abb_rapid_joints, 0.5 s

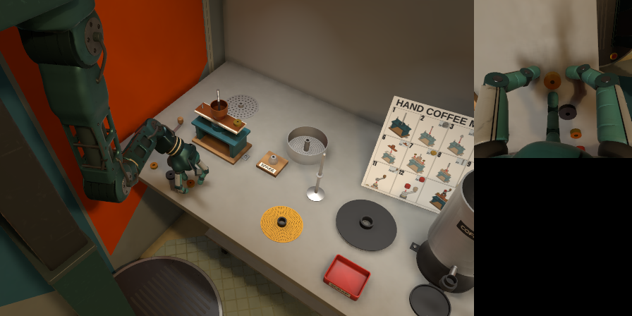R joints -33 -13 90 -46 -72 -95, 307 40 767, 1 -11 -99, -76 65 -8, 45, tips 0 -31 153, 26 15 152, -27 16 151. Torso joints 790. Base. Camera -157 -611 1774, 48 45 -75, 67 -74 -2
MoveAbsJ [-32.8,-13.3,90.4,-46.1,-72.5,-95.4], vmax, fine, tool0;
g_MoveTo 45.1;
Set_thumb [0.0,-30.7,152.6];
Set_index [26.3,15.2,152.3];
Set_middle [-27.2,15.7,151.3];
Set_torso [789.6];
Set_base [0.0,0.0,0.0];

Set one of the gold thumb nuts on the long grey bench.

MoveAbsJ [-30.6,-14.0,99.6,-43.7,-79.0,-99.9], vmax, fine, tool0;
g_MoveTo 48.6;
Set_thumb [0.0,-31.6,152.6];
Set_index [27.2,15.5,152.3];
Set_middle [-30.1,17.0,152.9];
Set_base [-0.1,0.0,0.0];
